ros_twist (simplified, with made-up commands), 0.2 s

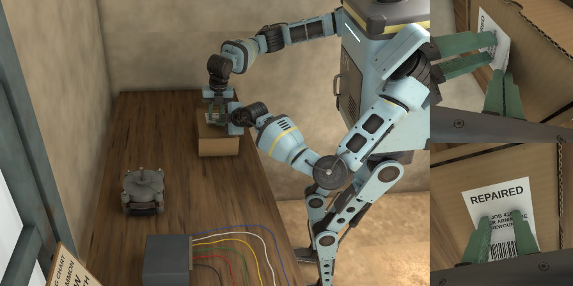R 537 -36 92, 4 0 -100, -99 -15 -4, 28. L 521 24 103, 53 -63 -57, -8 63 -77, 0. Base. Camera 509 1149 812, 2 -81 -58, -100 -4 3

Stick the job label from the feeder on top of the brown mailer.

right_twist: {linear: {x: 0.000, y: 0.000, z: 0.000}, angular: {x: 0.00, y: 0.00, z: 0.00}}
right_gripper: {position: 0.028}
left_twist: {linear: {x: 0.000, y: 0.000, z: 0.000}, angular: {x: 0.00, y: 0.00, z: 0.00}}
left_gripper: {position: 0.000}
cmd_vel: {linear: {x: 0.000, y: 0.000}, angular: {z: 0.00}}
